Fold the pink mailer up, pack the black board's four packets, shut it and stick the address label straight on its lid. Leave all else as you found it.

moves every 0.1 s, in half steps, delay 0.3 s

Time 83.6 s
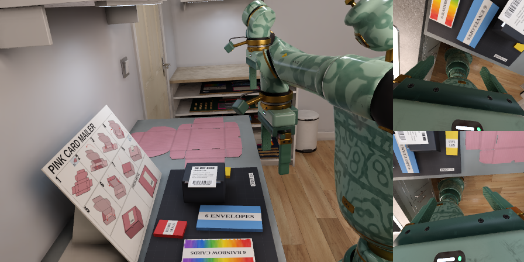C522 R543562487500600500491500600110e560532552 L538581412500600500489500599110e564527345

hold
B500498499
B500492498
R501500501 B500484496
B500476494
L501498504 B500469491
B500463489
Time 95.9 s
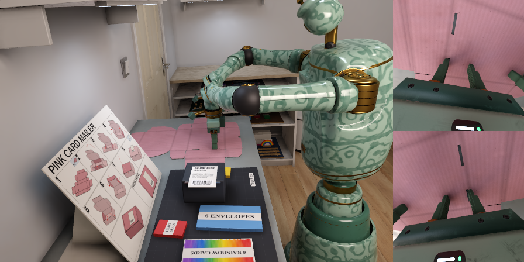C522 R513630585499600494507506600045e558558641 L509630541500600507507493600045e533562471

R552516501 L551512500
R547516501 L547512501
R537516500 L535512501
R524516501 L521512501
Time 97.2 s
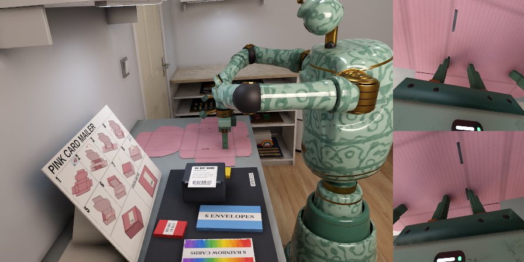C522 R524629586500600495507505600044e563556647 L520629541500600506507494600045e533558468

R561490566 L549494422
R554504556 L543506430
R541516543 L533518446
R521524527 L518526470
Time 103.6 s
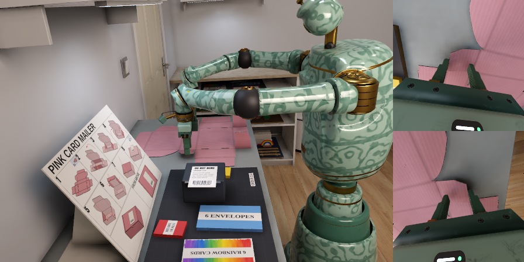C522 R489623606499600496508505600045e554558636 L483624525500600505507495600046e533562472

R497482435472500509500 L511480564531500503500
R496496429468500510500 L511494569534498502500
R497516435466502509500 L511512566534498502500
R495532445468502507494 L509530559533498501494
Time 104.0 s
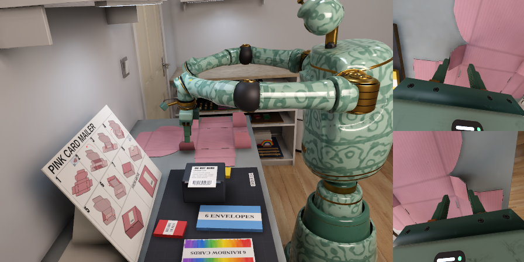C522 R488613597493599487507514599044e555555637 L483614534495599515507486599045e533559472

R497550455470502507500 L508548549531498500500
R497558466472502506494e511544517 L505560541528498500493
R498536467476502504500e509532508 L503536534524498501500
R504534473484502502500 L507532524517498500500
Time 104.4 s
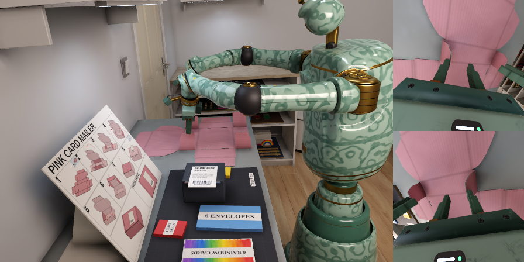C522 R487614584486593466506535593037e557563640 L485615546491593536507464593038e533566469

R501530482492500503500 L504530516
R498524490 L502524510503500500500
L501510504
R503500500501500499500 L501498499
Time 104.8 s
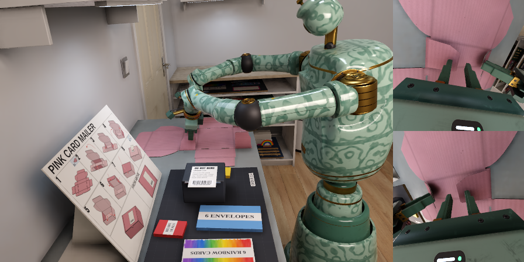C522 R487624578483586453507549587030e557569640 L485625553490586550506451587031e534574469

R506470511508500497500 L504468487492500500500
R513434527521498496497 L508434469480500500497
R533416552534498491500 L525420443466502498500
R553424572541498487514 L542426420456504493513
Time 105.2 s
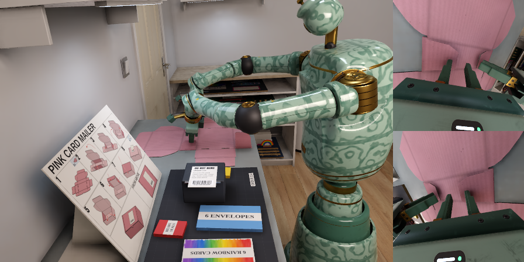C522 R487624577483587453506549587030e557568640 L485626553490586549506451587030e534573469

R564454583537496486500 L550454409460504492500e507426465
R573482588531496486537 L556484400467502490540
R574502590525498486500 L558506398473502490540
R573516588521500487528 L557520399477502492540
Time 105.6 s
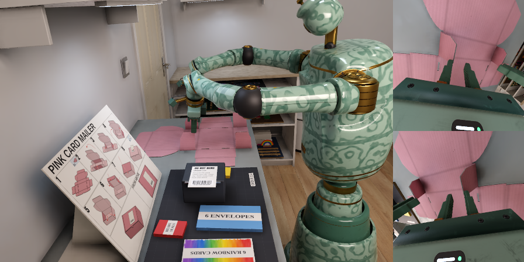C522 R495609589489596475507526596041e561553644 L491609540493596526507474596027e534556463

R562544580514500491500 L546544410483502495540
R546568567508498494512 L533566426489502494540
R527574541e524526521 L519572455494500497521
R513568518 L508568480499500499503
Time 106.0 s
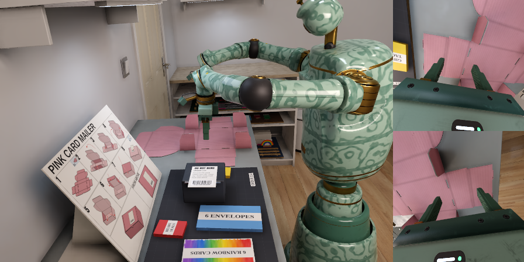C522 R510611608498600492507508599097e572553654 L504612519498600509507491599073e537553449

R506550506 L504550493499500499500
R501532501 L501534499
R500520500 L500522500
R501514499 L500512500
